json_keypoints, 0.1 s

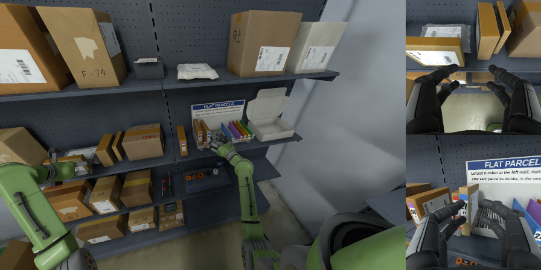R 706 -234 1149, 96 26 0, 26 -96 0, 29, tips 18 -23 146, 18 23 146, -18 23 147, -18 -23 147. L 631 423 1159, 71 -2 -70, -2 -100 0, 55, tips 18 35 147, 18 -35 147, -18 -35 147, -18 35 147. Base. Head -14 37. Camera 118 -21 1649, 77 -19 -60, -24 -97 0
{"right": {"points": [590.5, -265.7, 1149.9, 699.7, -210.2, 1149.4, 712.7, -257.6, 1149.4], "thumb": [18.4, -22.6, 146.4], "index": [18.4, 22.5, 146.2], "middle": [-18.4, 22.8, 146.6], "ring": [-18.4, -22.8, 147.0]}, "left": {"points": [545.7, 425.0, 1243.1, 630.2, 385.8, 1158.8, 631.7, 460.4, 1158.5], "thumb": [18.4, 35.2, 146.6], "index": [18.4, -35.4, 146.6], "middle": [-18.4, -35.4, 146.6], "ring": [-18.4, 35.5, 146.5]}, "base": [0.0, 0.0, 0.000], "head": [-0.238, 0.647]}

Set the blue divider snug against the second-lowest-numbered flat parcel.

{"right": {"points": [607.5, -266.1, 1149.6, 716.0, -209.5, 1149.8, 729.6, -256.5, 1149.7], "thumb": [18.4, -22.3, 146.3], "index": [18.4, 22.6, 146.1], "middle": [-18.4, 22.9, 146.6], "ring": [-18.4, -22.9, 146.9]}, "left": {"points": [545.8, 425.5, 1243.0, 630.3, 386.0, 1158.6, 631.7, 461.0, 1158.3], "thumb": [18.4, 35.4, 146.6], "index": [18.4, -35.7, 146.6], "middle": [-18.4, -35.7, 146.6], "ring": [-18.4, 35.8, 146.6]}}
